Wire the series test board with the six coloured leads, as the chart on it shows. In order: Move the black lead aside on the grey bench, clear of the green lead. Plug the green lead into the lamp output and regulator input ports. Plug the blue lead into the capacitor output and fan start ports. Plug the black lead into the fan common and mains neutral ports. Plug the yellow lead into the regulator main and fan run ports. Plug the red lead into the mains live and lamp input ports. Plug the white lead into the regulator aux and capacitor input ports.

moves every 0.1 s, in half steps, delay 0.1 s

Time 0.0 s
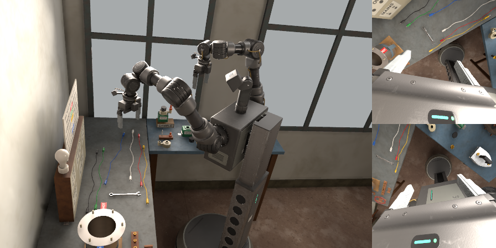C532 R538691673500600500559500581110e605636694 L450717596500600500559500581110e503651561

hold
R500498500 L500498500
R500490500e500490500 L500490500e500490500
R500480500e500480500 L500480500e500480500
R502468500e500468502 L502468500e500468498
R502460500e500460500 L502460500e500460500
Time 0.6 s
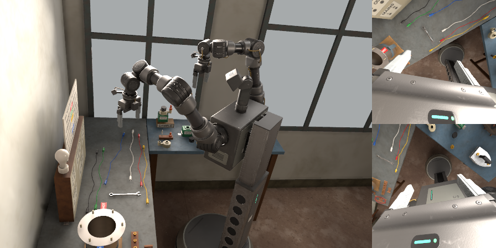C532 R538689673500600500559500581110e605634693 L450715596500600500559500581110e503649561

R502450500e502454496 L502450500e502452502
R500444500e504452488 L500442500e504448508
R500446500e504454492 L500444500e502450508
R500452500e502454496 L500452500e500454502
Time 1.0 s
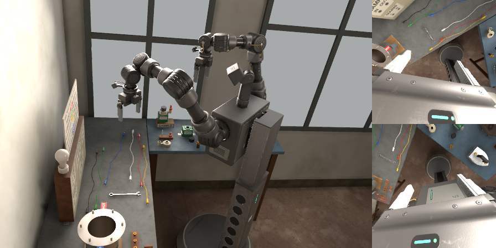C532 R538679673500600500559500581110e606626692 L450706596500600500559500581110e504640562

R500454502e500454502 L500456500e498454500
R500454502e500454502 L500456502e500454500
R500454500e500454502 L500454502e500454500
R502452500e500454502 L502452500e500454500
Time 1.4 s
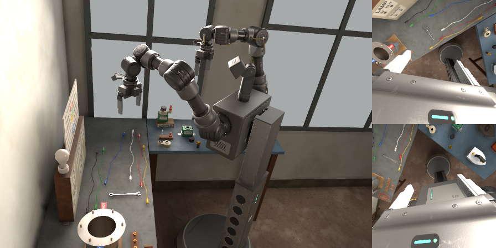C532 R538670673500600500559500581110e606616692 L450696596500600500559500581110e504631562

R502454500e500454502 L502454500e498456498
R500454500e500454500 L500454500e500456500
R500454500e500454500 L500452500e500454502
R500456500e500454500 L500454500e500454500
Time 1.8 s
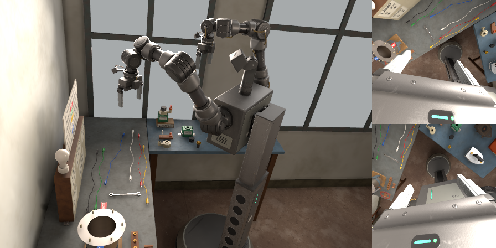C532 R538661673500600500559501581110e606607692 L450687596500600500559500581110e504621562

R500454500e500454502 L500454500e500454500
R500452500e500454500 L500454500e500454500
R500452500e500452500 L500452500e500452500
R502452500e500454502 L502452500e500454500
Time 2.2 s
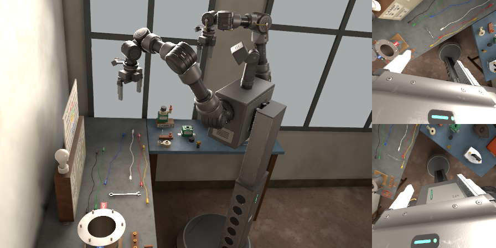C532 R538651673500600500559501581110e606598692 L450678596500600500559500581110e504612562

R502454502e500454500 L502454500e500454500
R500454502e500454500 L500454500e500454500
R500454502e500454500 L500454500e500454500
R500454500e500454500 L500454502e500454500
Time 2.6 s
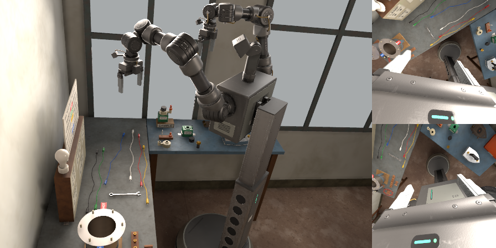C532 R538642673500600500559500581110e606588692 L450668596500600500559500581110e504603562

R500454500e500454500 L500454502e500454500
R500458500e498454504 L500458500e498456498
R500464500e494456512 L500464500e496460492
R502476500e494466514 L502476500e496470492
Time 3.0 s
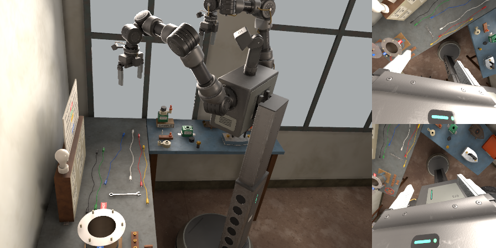C532 R538633673500600500559500581110e606579692 L450659596500600500559500581110e504594562

R500486500e498480508 L500486500e498484496
hold
hold
hold
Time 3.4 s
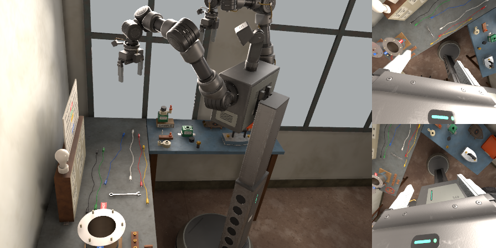C532 R538630673500600500559500581110e605575694 L450656596500600500559500581110e503590561

hold
B500500501
B501500508
B502500521
B503500537
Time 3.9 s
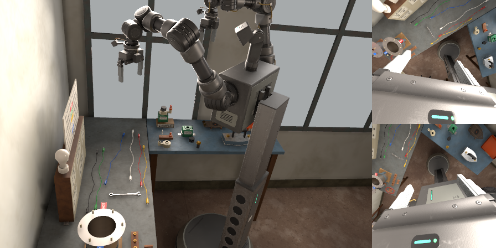C532 R538630672500600500559501581110e605575694 L450656596500600500559500581110e503590560

L500500496 B503500551
L500500492 B504500561
B505500569
B506500576
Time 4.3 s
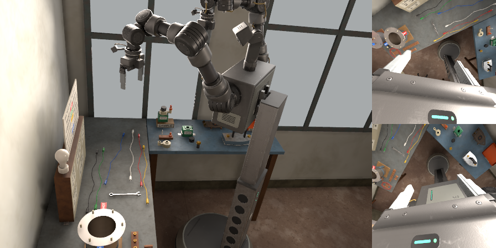C532 R531630664500600499548501588110e595575694 L455656576500600500547500588110e512590548

R500500498 B506500577
L502498502 B506500576
B506500569
B505500561
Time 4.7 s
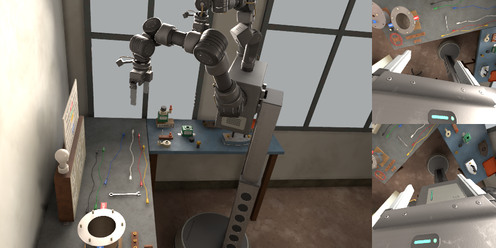C532 R523630648500600500527500596110e579575691 L468656546500600500527500596110e530590531

B504500549
R503498503 B502500535
L500498504 B501500521
R501500507 L499498506 B503500509
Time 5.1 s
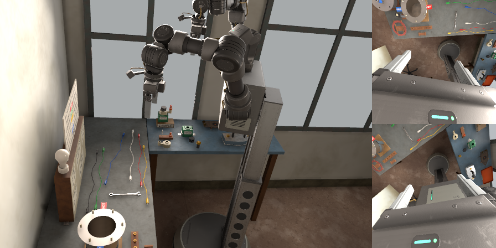C532 R520630636500600500513500599110e569575688 L480656527500600501513499599110e544590522

R501500507 L498498508 B511500506
B524500513
B538501523
B549501532
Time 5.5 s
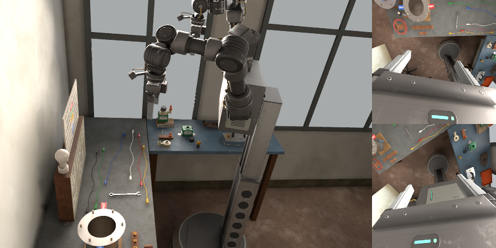C532 R518629636499600500510501600110e563575688 L481655525499600500510500600110e543590521

L483508493 B557502536
B563502539
B567503541
B566503540
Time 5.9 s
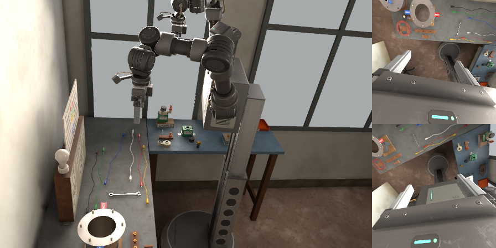C532 R493630629500600500500500600110e535575685 L467656515500600500500500600110e531590518

B563502538
B556502533
B548502529
B536501523
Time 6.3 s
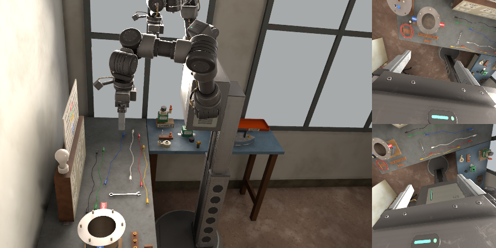C532 R468630619500600500489500599110e503575679 L455656503500600500489500599110e518590513

B524501513
L510496504 B510500505
hold
L512494508
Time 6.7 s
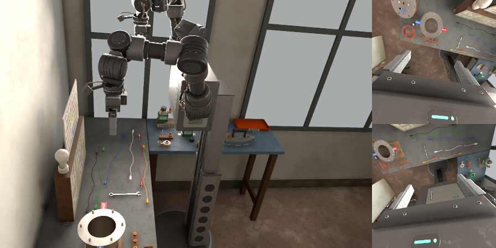C532 R456630612501600500484500599110e490575676 L449657496500600501484499599110e513590510

hold
hold
hold
hold
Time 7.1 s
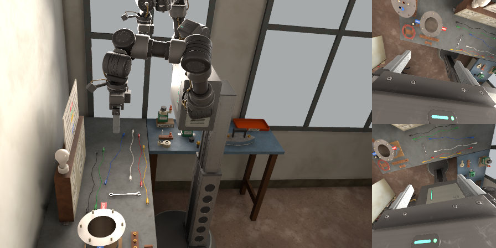C532 R459629614500600499484501599110e491575676 L451655498500600500484500599110e513590510

hold
hold
hold
hold
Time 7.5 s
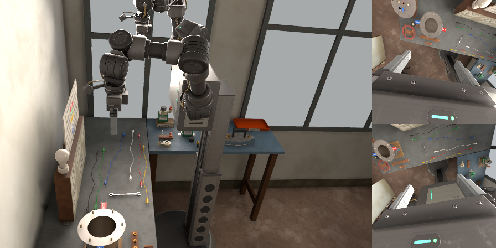C532 R458630613500600500484500599110e491575676 L450656497500600500484500599110e513590510

E498501
E481507
E452517
E419528
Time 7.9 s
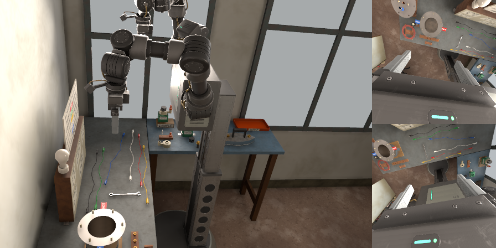C532 R458630613500600500484500599110e491575676 L450656497500600500484500599110e513590510

E396537
E390539
E407533
E439521
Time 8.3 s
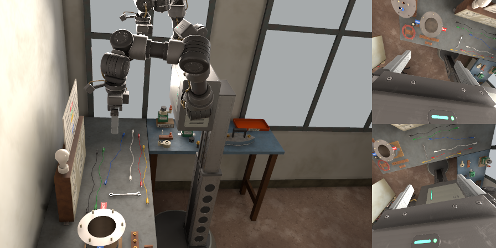C532 R459630613500600500484500599110e491575676 L451656497500600500484500599110e513590510

hold
hold
hold
hold
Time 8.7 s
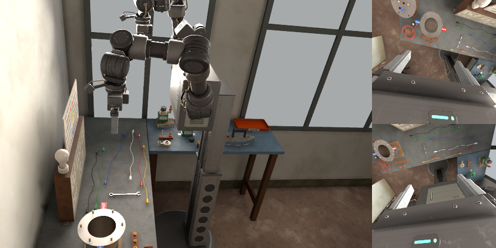C532 R458630613500600500484500599110e491575676 L450656497500600500484500599110e513590510

hold
hold
R496506501499506496460 L502506500502500500460
R491516503497514491460 L504516501504500503460e516506486
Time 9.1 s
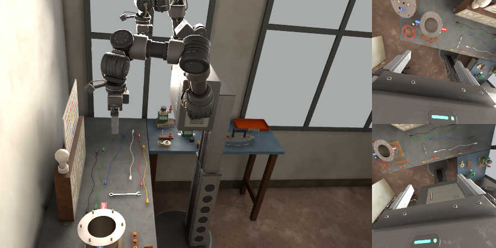C532 R459630613500600500484500599110e491575676 L451656497500600500484500599110e513590510

R481532507497528483460e433512528 L510532500507498505460e533514471
R474546510496540475460e401524539 L514546498509496509460e544530452
R468558513493552468460 L514562498510496512460e551550433
R466564513491558466460 L512570500512496514462
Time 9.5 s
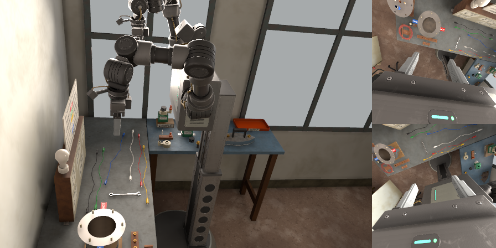C532 R456635615510599497502503600079e478577680 L453662497497600504483495598066e518593504

R461566514492562462460 L510576502514494516500
R461564516492564462472 L504574503514492516500
R461562516492568462500 L501576504514492516500
R463562516492568462500 L499574508512490516500
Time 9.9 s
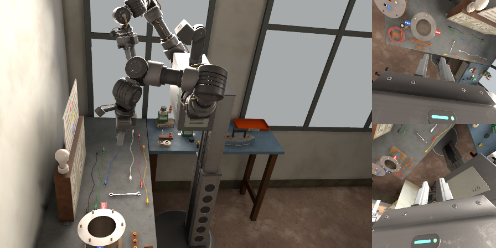C532 R448648617530594483543503590022e449592694 L454676497486598512480485597028e528607490

R463564516492568460500 L498574512512490516500
R461564514492570458500 L494574513512490516500
R459566514494570459500e436636581 L489574517512490516500
R460568512495570457500e455634580 L487574518512490514500
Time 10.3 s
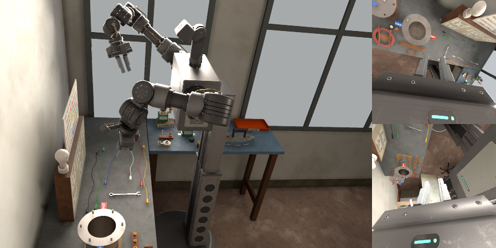C532 R441661620541582461579490561022e430617711 L454691499474595519476475594028e534624479

R460572510495570455500 L487574520512488512500
R462572508495570455500 L486570524512488512500
R464574508495570453500 L485568528512488512500
R466576509496570451500 L485568530512490512500
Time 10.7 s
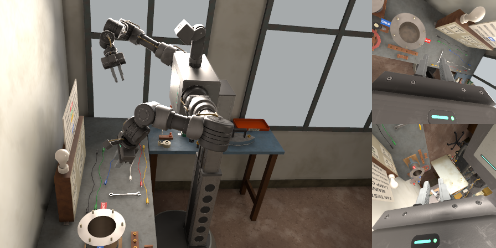C532 R432675622539568438592465520022e423642726 L451706503464590524472465589028e536642472

R466578509498570451500 L483568532512488512500
R467582507498570449500 L480568533513488510500e491636491
R469582505498568449500 L480566535513488510500e488628498
R473586506496568447500 L482566536511488508500e491606505
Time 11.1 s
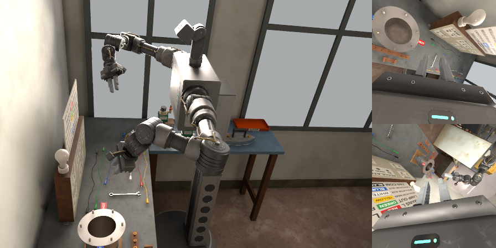C532 R426690623526556421574436480022e425663738 L447719509455585529468455583028e536665469

R474584508496566447500 L484564538511486508500
R476584510497566445500 L481562542511486508500
R476584508495566444500e530566525 L481562544511486508500
R479586507495566444500 L481560544509486506500
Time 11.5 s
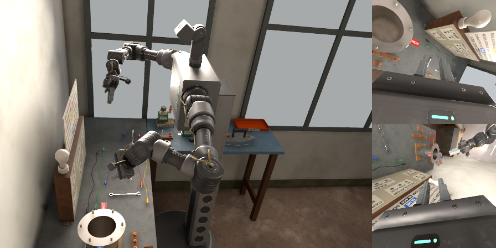C532 R420707625506548412530415456022e431680746 L443732516448579531464446576028e535684470

R479588507495568444500 L481562544509486506500
R480586509495566444500 L479558543509486506500
R480586511492568446500 L481560544510484504500
R480584513490568448500 L479556543508482503500
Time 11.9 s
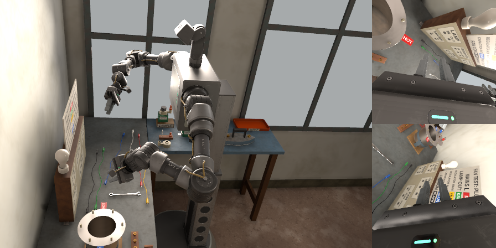C532 R416725626484546413475413458022e437693749 L439745525442575531459440569028e533701475

R481584515488568447500 L479558543506482503500
R479584517488568447500 L477558543506482501500
R479584517488570447500e519556483 L477560541506480501500
R479582519486572449500e516554476 L478560539504478499500
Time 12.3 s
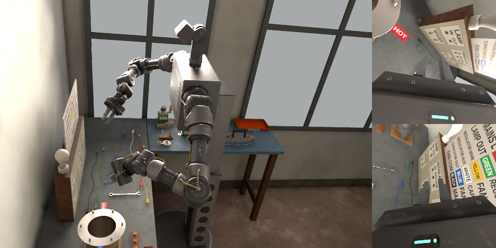C532 R412741629462550422432428487022e442706748 L435756534437573527452436560028e530717483

R478582523485572453500e518554475 L478562537502478498500
R480582525485574455500e519556471 L474560534500476498500
R477580529485574457500e519554469 L474562534501476496500
R479578531482576459500e518552464 L475562530499474494500
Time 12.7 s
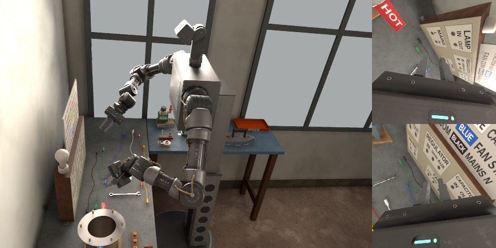C532 R407758633446559440416456532022e446717743 L430768541434573519443435551028e528732495

R479578533482576463500e518550462 L474562526497474493500
R479576533483580465500 L472562524495472491500
R480574537483580467500 L472564522494472489500
R482572540483582469500 L473564520492472489500
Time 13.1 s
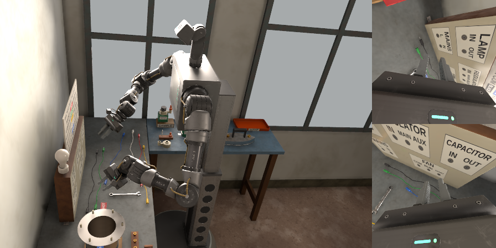C532 R403774640437569464437483576022e450727736 L425781547436576506432439540028e525745510

R481572544484584473500 L473564514490470486500
R483568546484584475500 L474564512488468484500
R483564546485586479500 L474562508489468482500
R485562546487586482500 L475558504487468482500
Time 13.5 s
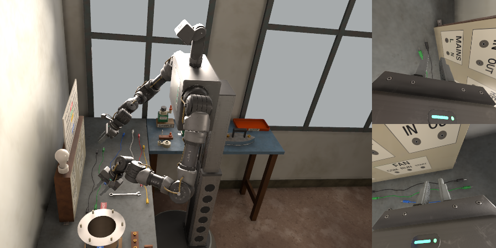C532 R399788648439579491487502599022e460741725 L419794551444582489419449529028e518751521

R483560546488586484500 L475554502487468480500
R484556548488586488500 L476548498485466479500
R484554548489588490500 L476544500487466478500
R484550550491590494500 L476540498487468478500
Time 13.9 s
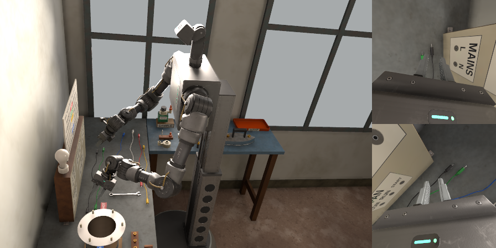C532 R397801657452586517545509589022e465748714 L414805551460587471408462513028e503750527

R484550548495590495500 L480538499487470478500
R482548548496588497500 L481536495487472478500
R481548542498578500500 L483532495491476482500
R482544536500564502500 L485530494494482489500
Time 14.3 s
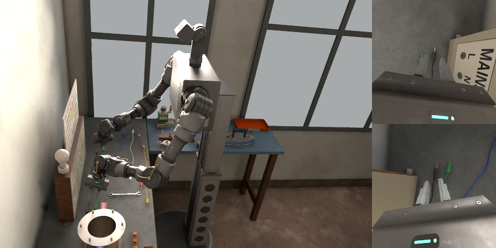C532 R394811667472589536589509545022e463750702 L410813550481588457403477496028e488749539

R484536524500542502500 L489524494497490493500
R488524512500522502500 L492516497
R493512505 L496506497500500500500
L500502500
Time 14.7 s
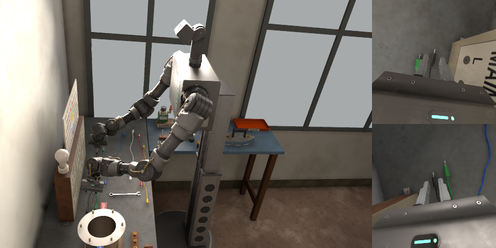C532 R391819673485589543599510514022e459748692 L407818549491588453402483488028e481747546

hold
hold
hold
R500510500 L500510500
